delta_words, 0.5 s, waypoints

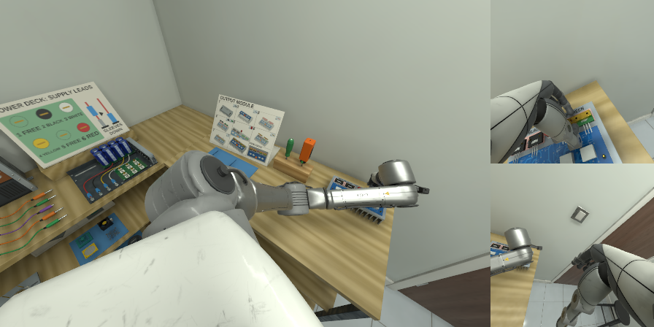R 470 254 106, 0 100 0, 89 0 46, 104, tips 9 -10 133, 25 112 135, 7 113 135, -11 113 131. L 561 600 404, 7 99 -14, -52 -8 -85, 10, tips 17 -32 122, 18 -69 124, 7 -48 74, -11 -45 66. Base. Head 63 45. Camera 659, 0 70 71, 100 0 0

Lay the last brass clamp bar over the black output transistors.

R right 0 L left 1 up 12 open 1t500499500i500500500m500501505r500502505 B500500500
